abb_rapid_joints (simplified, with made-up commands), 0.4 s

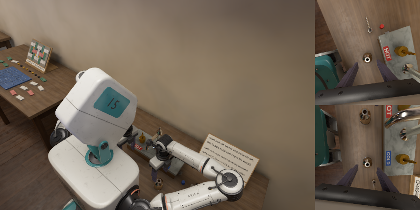R joints 116 40 -106 132 -74 78 5, 308 -133 966, 0 0 -100, 99 -12 0, 72. L joints 121 30 -109 132 109 -72 -2, 292 96 965, 0 0 -100, 100 -10 0, 72. Torso joints 352. Base. Camera -149 -398 1886, 62 44 -65, 63 -77 7
T_ROB_R: MoveAbsJ [116.2,40.0,-105.8,132.2,-74.1,78.3,4.9], v10, fine, tool0;
T_ROB_R: g_MoveTo 72.2;
T_ROB_L: MoveAbsJ [120.8,30.4,-108.8,131.6,109.0,-71.8,-2.0], v10, fine, tool0;
T_ROB_L: g_MoveTo 71.6;
Set_torso [351.6];
Set_base [0.0,0.0,0.0];

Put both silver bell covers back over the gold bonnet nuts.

T_ROB_R: MoveAbsJ [111.9,39.2,-109.7,133.1,-81.2,74.8,-3.3], v100, fine, tool0;
T_ROB_L: MoveAbsJ [117.4,28.7,-113.5,132.3,102.4,-67.7,9.6], v100, fine, tool0;
Set_base [-0.1,0.0,0.0];
